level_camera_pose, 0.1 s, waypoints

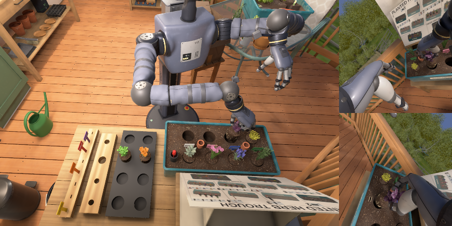R 331 650 398, 0 100 0, 94 0 -35, 33, tips 14 22 124, 24 67 125, 6 72 125, -10 43 56, -22 42 50. L 440 508 548, 0 100 0, -41 0 91, 96, tips 15 12 123, 21 -106 124, 4 -106 125, -13 -107 122, -28 -104 102. Base. Camera 1699, 3 82 57, 100 -4 0
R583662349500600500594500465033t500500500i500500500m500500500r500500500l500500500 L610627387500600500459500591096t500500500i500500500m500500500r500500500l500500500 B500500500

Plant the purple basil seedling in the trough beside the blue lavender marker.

R584670350500600500594500465018t501518496i499492498m500490497r501499501l501499501
